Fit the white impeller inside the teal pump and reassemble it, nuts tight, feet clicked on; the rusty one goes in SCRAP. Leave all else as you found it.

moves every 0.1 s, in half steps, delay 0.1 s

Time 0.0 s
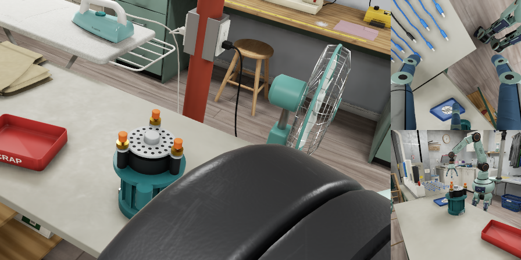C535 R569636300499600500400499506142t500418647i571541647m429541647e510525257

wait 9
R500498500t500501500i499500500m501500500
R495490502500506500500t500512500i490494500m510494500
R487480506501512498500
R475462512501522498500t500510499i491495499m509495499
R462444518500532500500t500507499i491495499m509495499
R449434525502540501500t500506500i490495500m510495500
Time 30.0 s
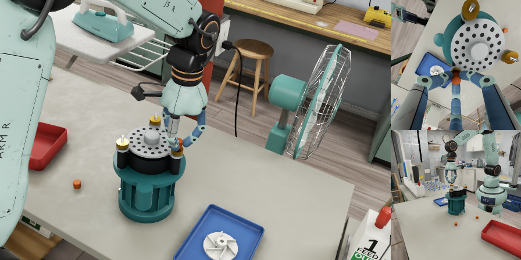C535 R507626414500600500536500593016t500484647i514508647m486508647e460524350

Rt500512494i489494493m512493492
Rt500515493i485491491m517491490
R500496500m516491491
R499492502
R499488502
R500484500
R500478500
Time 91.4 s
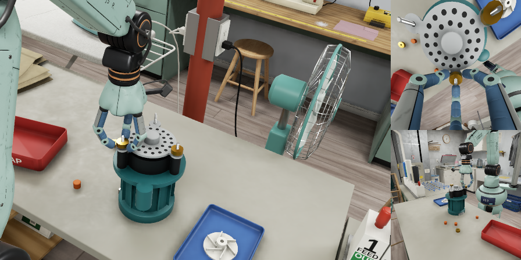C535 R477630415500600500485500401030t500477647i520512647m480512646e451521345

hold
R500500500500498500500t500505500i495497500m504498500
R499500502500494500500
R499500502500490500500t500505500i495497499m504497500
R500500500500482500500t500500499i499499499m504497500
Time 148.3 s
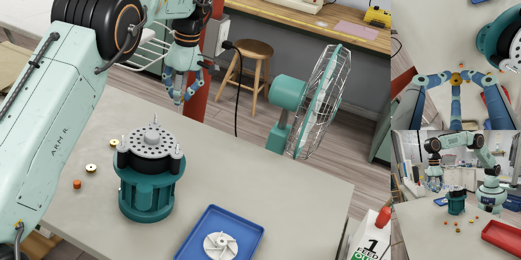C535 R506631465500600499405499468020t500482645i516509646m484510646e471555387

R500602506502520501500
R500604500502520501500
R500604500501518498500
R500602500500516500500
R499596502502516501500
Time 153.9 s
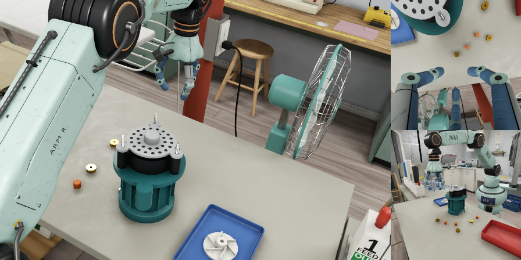C535 R505622464500600500470500595052t500466646i529517646m470517647e470553385

R491484471499568502500
R490488467499570502500
R490494463500570500500
R487496457500570500500
R487498457500570500500
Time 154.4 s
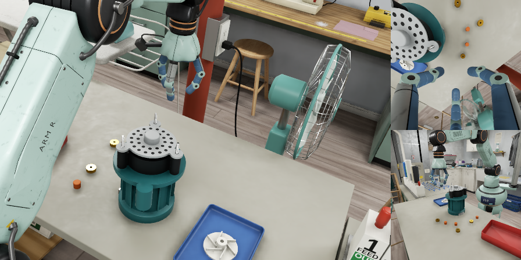C535 R502619455500600500534500594052t500466646i529517646m470517647e467544378

R487500457500568500500
R486500455499568502500
R486500455499568502500
R488500456500568500500
R486500455500570500500
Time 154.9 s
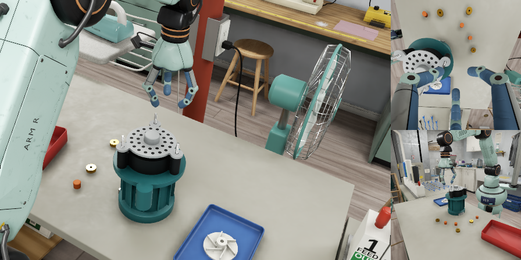C535 R499619445500600500580500560052t500466646i529517646m470517647e463535368

R486500455500570500500
R487500457499568502500
R488500456499568502500
R486500455500568500500
R485500457500568500500
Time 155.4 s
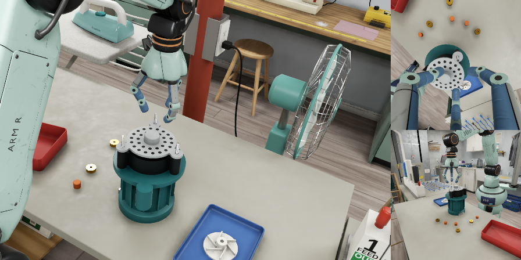C535 R495619431500600500600500493052t500466646i529517646m470517647e459528358

R489500460500564500500
R492500468500552500500
R493500477499534502500
R496500488499520502500
hold
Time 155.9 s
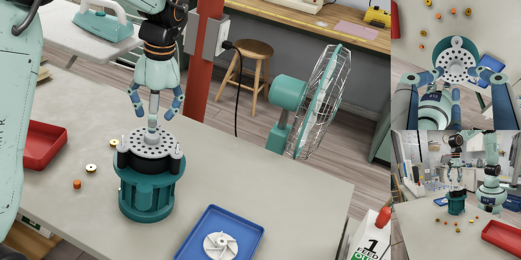C535 R492619423500600500586500449052t500466646i529517646m470517647e455524351

R500500500
hold
hold
R500510500
R501524498500498500500
R501538498
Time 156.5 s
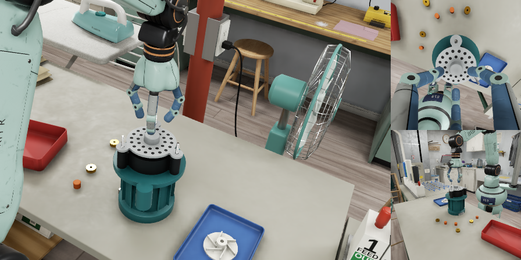C535 R492620422500600500585500447052t500466646i529517646m470517647e455524351

R500544500
R499540502
R500530500
R500516500
hold
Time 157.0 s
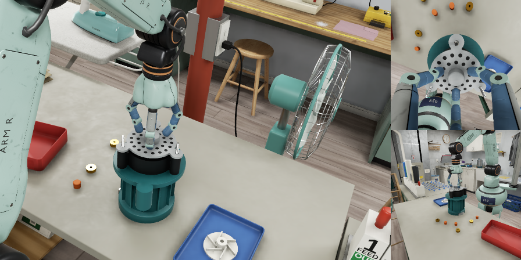C535 R492630422500600500585500448052t500466646i529517646m470517647e457525354

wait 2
Rt500504500i496498500m504497500
hold
Rt500504500i496498500m505498500
Rt500504500i496498500m505498500
Rt500504500i496498500m505498500
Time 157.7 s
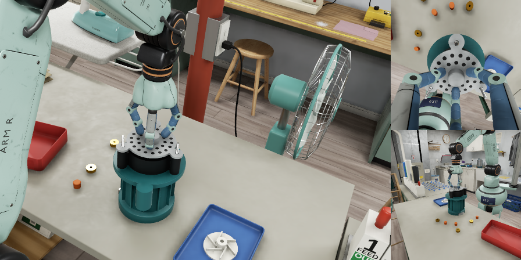C535 R492630422500600500585500448044t500470646i526515646m474515647e457525354

Rt500504500i496498500m504497500
Rt500504500i496497500m504497500
Rt500504500i496497500m504497500
Rt500504500i496497500m505497500
Rt500501500i498499499m503499499
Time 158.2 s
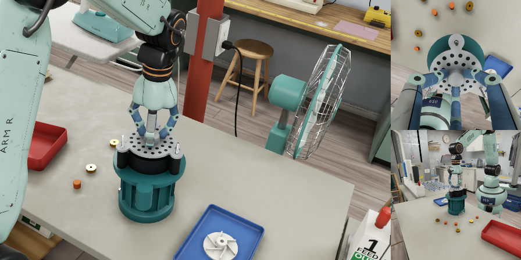C535 R492630422500600500585500448031t500476647i521512647m480511647e457525354

Rt500505498i492496496m508496496
Rt500509496i487493494m513493493
R500494500t500510495i486492493m514492492
R500484500m513493493
R500474500t500509496
R500466500
R500460500
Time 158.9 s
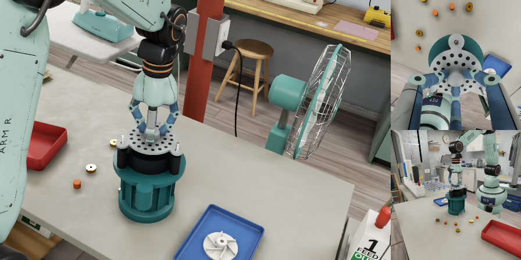C535 R492627422500600500585500448028t500477646i520511646m482510646e457525353

R500458500
R519466513
R549480534
R575494554
R588500563
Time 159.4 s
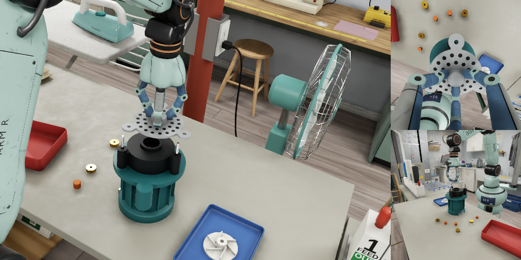C535 R497618426500600500585500448028t500477646i520511646m482510646e458525354

R592502564
R590502563
R588510563
R586526562
R573550551
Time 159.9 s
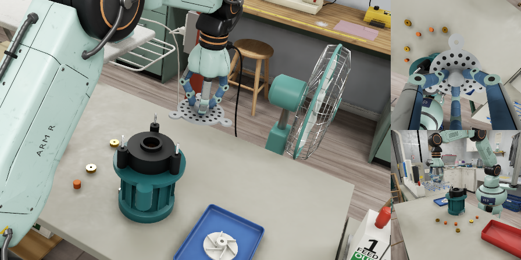C535 R521619442499600500585500448028t500477646i520511646m482510646e474541371

R553578537
R530598523
R513608511
R503610503
R498610499
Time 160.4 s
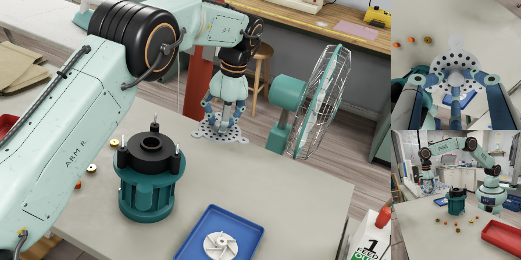C535 R534638451499600499585500448028t500477646i520511646m482510646e485558382

R498610499
R500608500
R500600500
R500580500
R499554502
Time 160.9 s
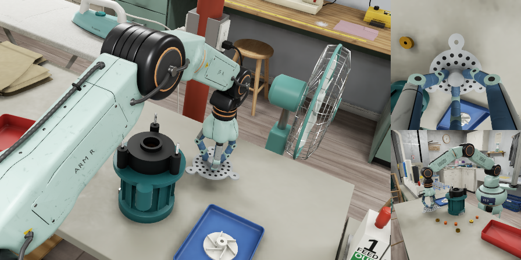C535 R534670451499600500585500448028t500477646i520511646m482510646e488569388

R498534499
R500514500
R500504500
hold
hold
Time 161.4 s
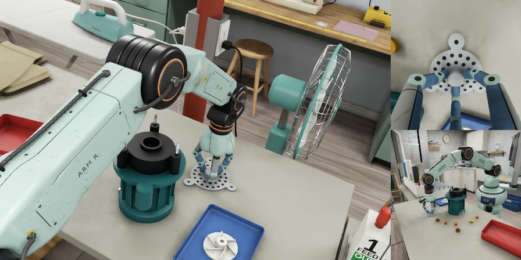C535 R534679451500600500585500448028t500477646i520511646m482510646e489573389

R500500500t500505498i493496497m506497497
Rt500499500i499500500m501500500
Rt500498500i502501500m498501500
Rt500496500i503502500m497502500
Rt500490500i509505500m489506500
Rt500478500i520511500m479512500
Rt500469500i527516500m472517500
Rt500465500i531518500m469518500
Rt500477501
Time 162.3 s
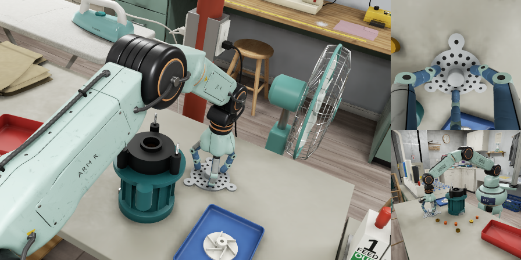C535 R534679451500600500585500448075t500453646i539522647m461522647e489573389

Rt500489500m488507499
hold
hold
hold
hold
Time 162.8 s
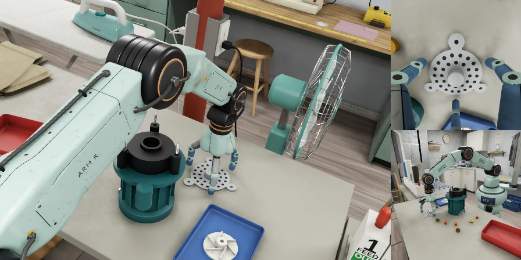C535 R534679451500600500585500448123t500430647i560535647m440535647e489573389

hold
hold
R500492500
R500480500
R500456500
R498428499
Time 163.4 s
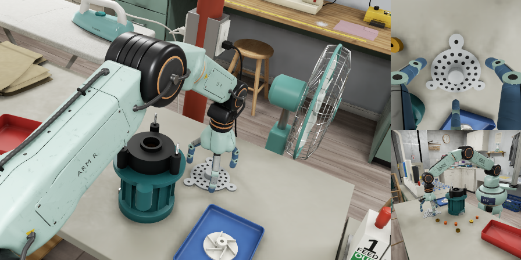C535 R534676451500600500585500448123t500430647i561535647m439535646e489572389

R500406500
R501394498
R501388498
R500386500
R495388496
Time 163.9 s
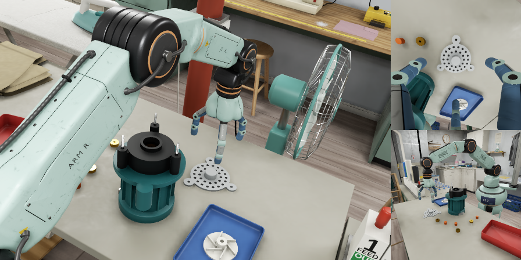C535 R534652451500600500585500448124t500430647i561535647m439535646e485560384

R486390491
R469402479
R447416463
R427440449
R415468441
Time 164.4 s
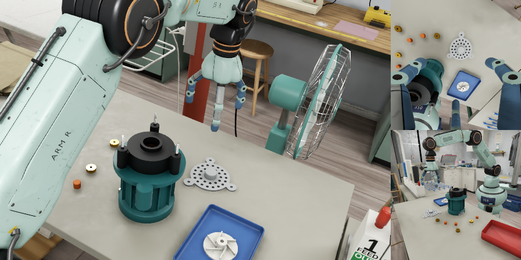C535 R525622445500600501585500448124t500430647i561535647m439535646e478546375

R410488437
R409496434
R412500437
R417500441
R434500454
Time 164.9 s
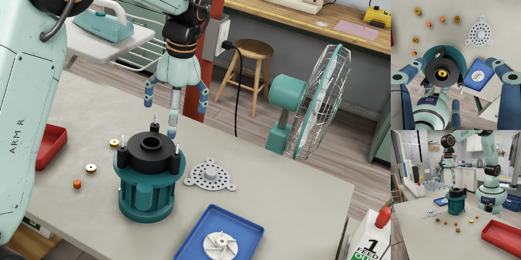C535 R503620430500600501585500448124t500430647i561535647m439535646e461528358

R454500469
R476500483
hold
hold
hold
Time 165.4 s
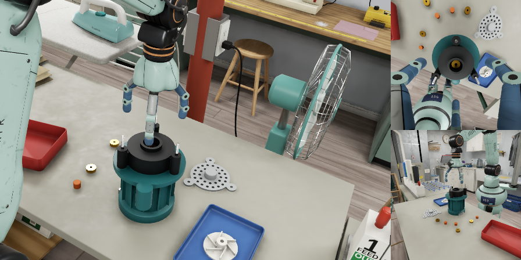C535 R492620422500600500585500448124t500430647i561535647m439535646e455523350

R500512500
R499528502
R499546502500502500500
R501560503
R500566500
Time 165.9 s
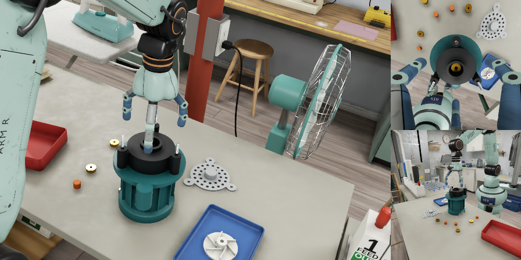C535 R492627422500600500585500447124t500430647i561535647m439535646e456525352

R500564500
R500550500
R500534500
R500518500
hold
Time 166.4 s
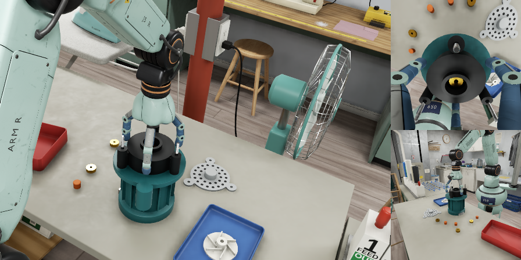C535 R492640422500600500585500447124t500430647i561535647m439535646e459528358

hold
hold
Rt500506500i496498500m505498500
hold
Ri496498500m505497500
Ri496497500m505497500
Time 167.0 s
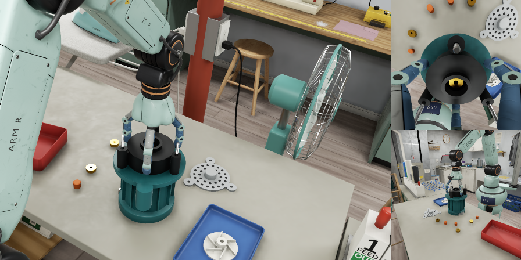C535 R492641422500600500585500447116t500435647i558533647m443533646e459528359

Rt500501500i496497500m505497500
Rt500501500i496497500m505497500
Rt500503500i495498500m505497500
Rt500503500i495498500m501499500
Rt500504500i499500500
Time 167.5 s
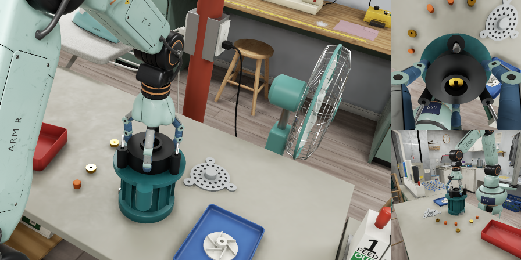C535 R492641422500600500585500447105t500438647i553530646m449530646e459528359

Rt500499500i498499500m502499500
Rt500504500i493496500m509495500
Rt500509500i486492500m514492500
Rt500512500i483491500m517490500
hold
R500492500
R500482500m516491499
R500468500
R500458500
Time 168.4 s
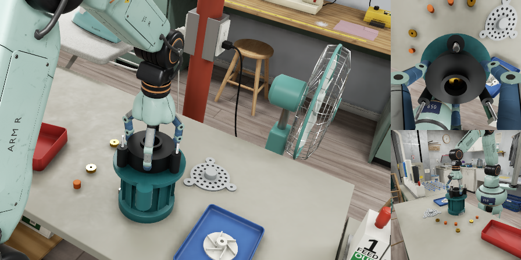C535 R492639422500600500585500447101t500440647i551529646m450528647e459528358

R500452500
R500448500
R500448500
R500452500
R502452501
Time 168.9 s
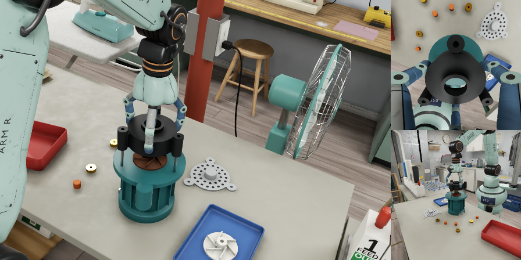C535 R492626422500600500585500447101t500440647i551529646m450528647e456525353

R505450504
R525460519
R556482541
R580498556
R588502563
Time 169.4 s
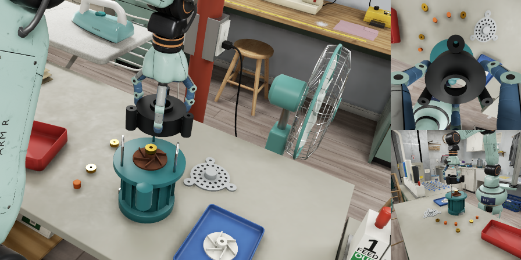C535 R498616427500600500585500447101t500440647i551529647m450528647e458526354

R588500563
R587500560
R587512560
R583530559
R568554549
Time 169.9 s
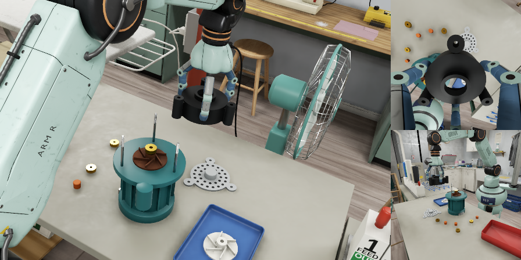C535 R520616441499600500585500447101t500440647i551529647m450528647e474541372

R548578534
R527596520
R509604510
R501606503
R498608499
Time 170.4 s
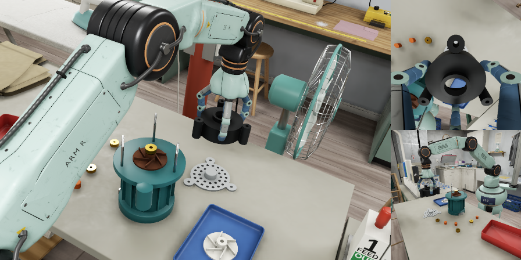C535 R534639451499600500585500447101t500440647i551529647m450528647e484557382

R498608499
R500604500
R500592500
R500572500
R500550500
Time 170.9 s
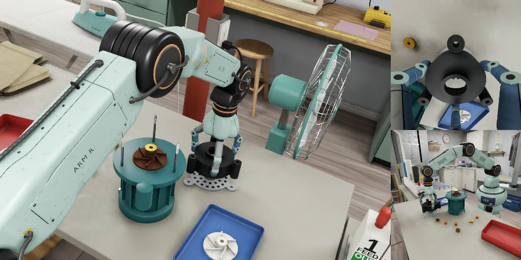C535 R534667451500600500585500447101t500440647i551529647m450528647e487567387

R500530500
R498516499
hold
hold
R500500500
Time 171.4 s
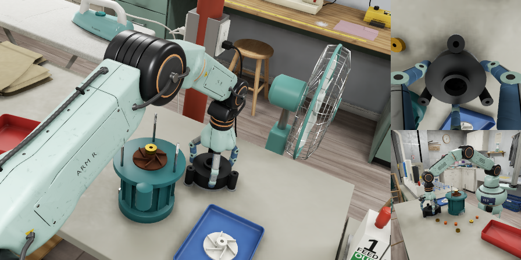C535 R534675451500600500585500447101t500440647i551529647m450528647e488571388

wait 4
Ri485491499m516493499
hold
hold
Rt500508500i489494500m511495499
Rt500502500i496498500m503498500
Rt500499500i501501500m499500500
R499502502t500497500i503502500m497501500
Rt500495500i504503500m495503500
Rt500490500i509506500m489507500
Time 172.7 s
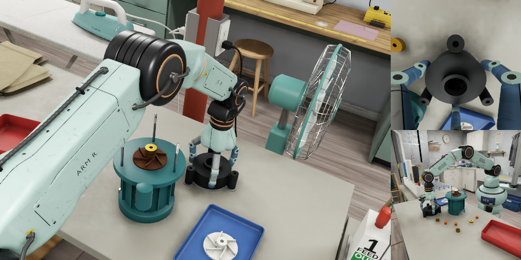C535 R534675451500600500585500447106t500438646i553530646m449529646e488571388

Rt500493500i507504500m491505500
Rt500497500i504503500m495503500
hold
hold
hold
hold
